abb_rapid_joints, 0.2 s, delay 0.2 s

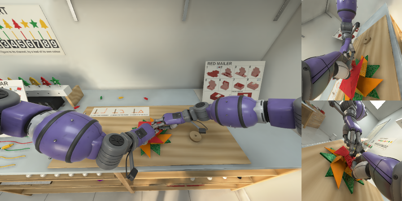R joints 111 43 -122 87 -5 33 65, 491 -69 32, 8 37 -93, 0 93 37, 16, tips 27 78 96, 23 110 123, 6 109 124, -10 41 66. L joints 113 38 -123 134 2 -60 77, 416 16 70, 36 -1 -93, -62 75 -24, 13, tips 27 -78 96, 24 -107 124, 6 -107 125, -10 -40 66. Torso joints 423. Base. Head 0 41. Camera 173 0 514, 76 0 -65, 0 -100 0
T_ROB_R: MoveAbsJ [111.0,42.6,-122.4,86.9,-5.3,32.8,64.8], vmax, fine, tool0;
T_ROB_R: g_MoveTo 16.3;
T_ROB_R: Set_thumb [27.4,78.4,95.5];
T_ROB_R: Set_index [23.4,110.0,122.6];
T_ROB_R: Set_middle [5.7,109.4,123.9];
T_ROB_R: Set_ring [-10.1,40.6,65.8];
T_ROB_L: MoveAbsJ [112.5,38.2,-122.9,134.2,2.2,-59.8,76.9], vmax, fine, tool0;
T_ROB_L: g_MoveTo 13.2;
T_ROB_L: Set_thumb [27.0,-78.4,95.9];
T_ROB_L: Set_index [23.8,-106.5,124.0];
T_ROB_L: Set_middle [6.3,-106.6,125.4];
T_ROB_L: Set_ring [-9.8,-40.1,65.5];
Set_torso [423.4];
Set_base [0.0,0.0,0.0];
Set_head [0.1,40.8];

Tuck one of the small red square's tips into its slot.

T_ROB_R: MoveAbsJ [111.5,41.8,-123.6,86.8,-6.1,32.0,65.6], vmax, fine, tool0;
T_ROB_R: g_MoveTo 1.5;
T_ROB_R: Set_thumb [27.0,78.7,95.6];
T_ROB_R: Set_index [23.5,107.2,123.8];
T_ROB_R: Set_middle [6.7,103.0,125.4];
T_ROB_R: Set_ring [-10.1,40.6,65.9];
T_ROB_L: MoveAbsJ [110.6,40.1,-122.4,132.4,1.3,-55.2,78.7], vmax, fine, tool0;
T_ROB_L: g_MoveTo 12.6;
T_ROB_L: Set_thumb [27.0,-78.5,95.9];
T_ROB_L: Set_index [24.2,-106.1,124.3];
T_ROB_L: Set_middle [6.7,-106.2,125.6];
T_ROB_L: Set_ring [-9.8,-40.2,65.1];
Set_base [-0.1,-0.1,0.0];
